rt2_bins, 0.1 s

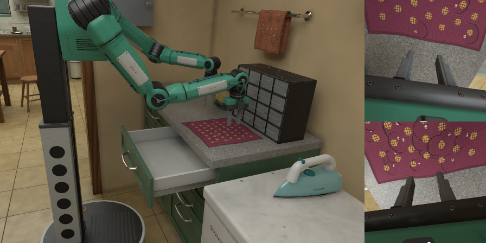R 679 -203 1002, 1 0 -100, 99 17 1, 40. L 640 55 1014, 0 -1 -100, -99 -17 0, 39. Base. Camera 151 -1316 1485, 23 90 -38, 97 -23 5

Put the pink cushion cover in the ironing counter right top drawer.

0 129 128 128 128 129 128 163 128 128 128 128 128 128 165 128 128 128
